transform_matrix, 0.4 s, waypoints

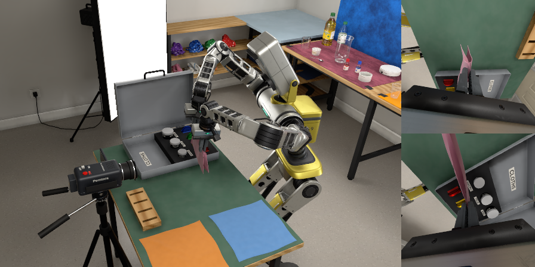R 420 -56 197, 8 -15 -99, 100 5 7, 3. L 417 121 197, 9 -15 -98, 100 5 8, 5. Base. Camera 681 1432 1130, -16 -83 -54, -98 17 3
right matrix: -0.034 0.997 0.075 0.420 0.987 0.045 -0.154 -0.056 -0.157 0.069 -0.985 0.197; gripper: 0.003
left matrix: -0.041 0.995 0.089 0.417 0.987 0.054 -0.149 0.121 -0.154 0.081 -0.985 0.197; gripper: 0.005
base: 0.000 0.000 0.000

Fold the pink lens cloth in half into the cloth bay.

right matrix: -0.084 0.982 0.171 0.491 0.985 0.107 -0.132 -0.068 -0.148 0.158 -0.976 0.199; gripper: 0.000
left matrix: -0.087 0.982 0.167 0.466 0.986 0.109 -0.128 0.110 -0.144 0.153 -0.978 0.198; gripper: 0.007
